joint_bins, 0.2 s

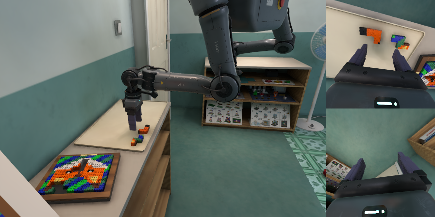R joints -18 43 0 107 -82 -50 96, 267 -379 29, 0 0 -100, 0 100 0, 94. L joints -21 -7 24 119 14 -97 -2, 263 384 60, 0 1 -100, -60 80 1, 73. Torso joints 502. Base. Camera -403 839 481, 67 -62 -40, -69 -72 -2

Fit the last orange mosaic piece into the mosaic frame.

128 128 128 128 128 128 128 255 115 132 105 133 130 134 150 199 128 128 128 128
